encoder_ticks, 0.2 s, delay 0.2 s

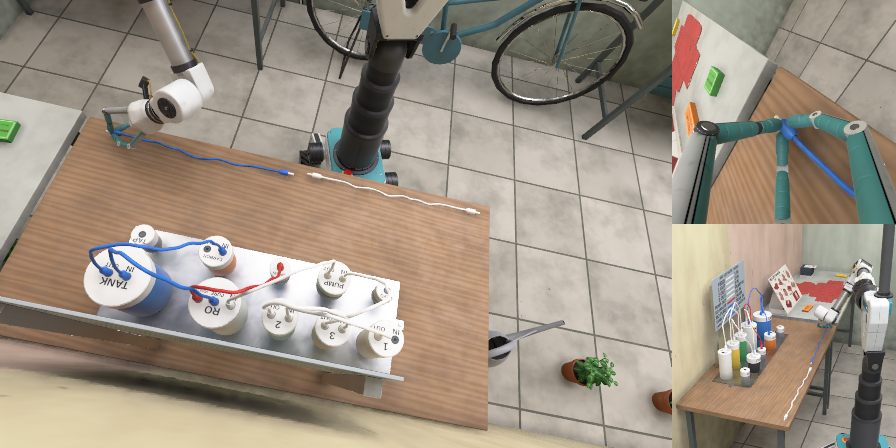R joints 64 102 -122 116 26 -78 -25, 151 -770 39, -22 -73 -65, 18 62 -76, 8, tips 0 -9 197, 11 4 198, -10 3 198. Torso joints 367. Base. Camera 808 -358 909, -36 17 -92, 13 98 13
2781,3207,658,3369,2349,1157,1758,8,0,-9,197,11,4,198,-10,3,198,367,0,0,2048

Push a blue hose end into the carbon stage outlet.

2785,3219,669,3378,2354,1157,1743,0,0,-2,195,-9,-1,190,11,-3,189,367,0,0,2048
